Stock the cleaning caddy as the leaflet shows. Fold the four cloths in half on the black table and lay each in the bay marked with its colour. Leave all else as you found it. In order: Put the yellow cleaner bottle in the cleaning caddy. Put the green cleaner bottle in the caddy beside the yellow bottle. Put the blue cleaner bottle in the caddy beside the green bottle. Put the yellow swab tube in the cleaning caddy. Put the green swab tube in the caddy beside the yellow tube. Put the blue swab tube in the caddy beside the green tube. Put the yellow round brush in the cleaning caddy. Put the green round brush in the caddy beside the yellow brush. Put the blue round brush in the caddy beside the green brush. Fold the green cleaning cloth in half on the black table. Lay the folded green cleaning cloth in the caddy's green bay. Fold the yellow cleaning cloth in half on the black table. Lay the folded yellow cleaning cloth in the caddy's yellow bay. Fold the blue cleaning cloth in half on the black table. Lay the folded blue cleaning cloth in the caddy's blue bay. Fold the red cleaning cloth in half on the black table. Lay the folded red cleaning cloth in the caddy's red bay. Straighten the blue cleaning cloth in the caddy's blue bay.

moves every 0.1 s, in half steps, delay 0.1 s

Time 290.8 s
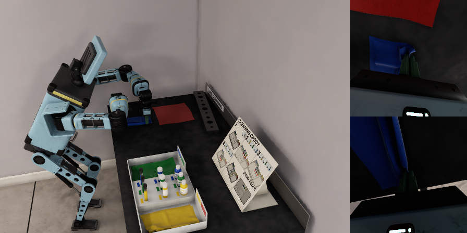C532 R400801710499600503517503402003e415740633 L445801718499600503517503402002e408736784

R498460504 L500462504498500500500
R498460506496500500500 L500462504498500500500
R500460506 L498460506
R500456504 L498456506
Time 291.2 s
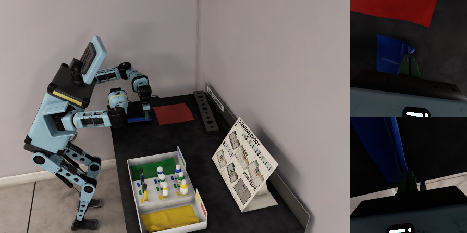C532 R400793711500600501517501402003e414735634 L444793719500600501517501401002e407732786

R498452502e494468506 L500454504498500500500
R498450504e494468508 L500452502
R500448504498500502500e494468504 L500448504
R498446498 L498446500500498500500
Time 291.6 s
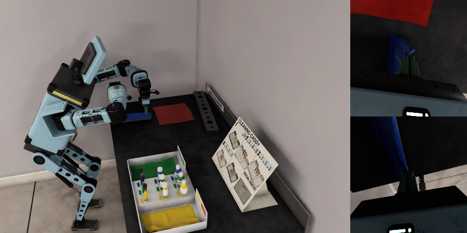C532 R400784711500600500517500402003e413729636 L444784720500600500517500401002e405728787

R498444494496498500500 L496446498498498500500
R496444486492494498500 L494444492494496498500
R494444480490492498500 L494442490490492498500
R494446476490492498500 L492444486488490498500
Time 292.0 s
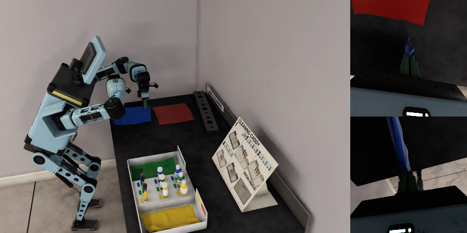C532 R399770710500600497520497402003e412722636 L444770719501600498519498402002e404722787

R494450476488492498500 L492448486488492498500
R496462480490494498500 L494460488490494498500
R498476488494496498500 L496476492494496498500
R498488494496498500500 L500488496
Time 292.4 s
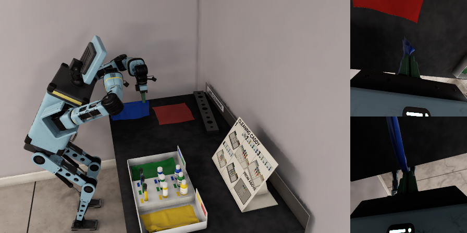C532 R398759705502599490525489404003e409716636 L442759716502599490525489404002e402718788

hold
R500500500
hold
hold
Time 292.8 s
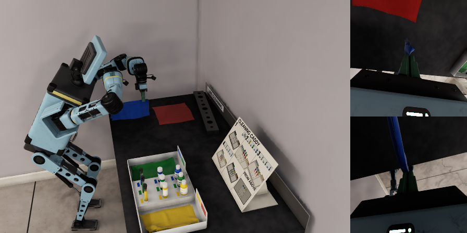C532 R398758704502599488526488404003e409715636 L442758716503599489526488404002e402717788

hold
hold
hold
hold
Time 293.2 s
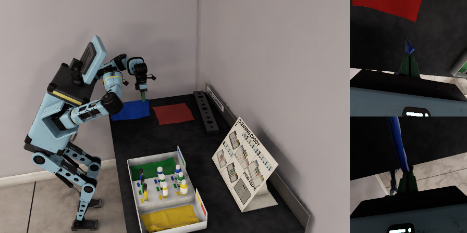C532 R398758704502599488526488404003e409715636 L442758716503599489526488404002e402717788

hold
hold
hold
hold
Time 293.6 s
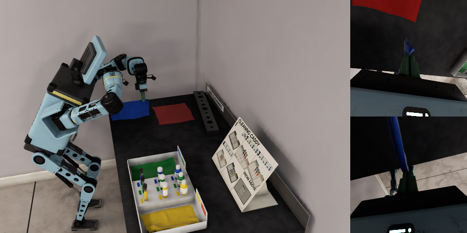C532 R398758704502599488526488404003e409715636 L442758716503599489526488404002e402717788

hold
hold
hold
hold
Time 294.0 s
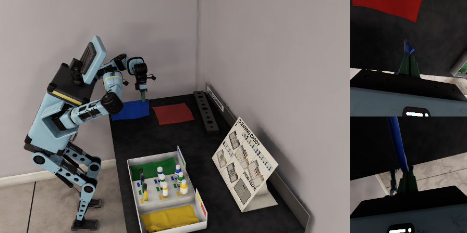C532 R398758704502599488526488404003e409715636 L442758716503599489526488404002e402717788

B500499500
B501497500
B502495500
B503492500
